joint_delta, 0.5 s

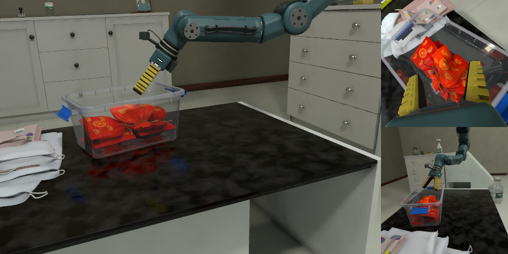R joints 9 -15 56 53 -10 -56 -164, 499 -174 164, 58 -24 -78, -38 -93 0, 92. Torso joints 60. Camera 713 880 379, -32 -90 -31, -94 34 -4

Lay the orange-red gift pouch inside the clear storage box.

R494448591580507378483500
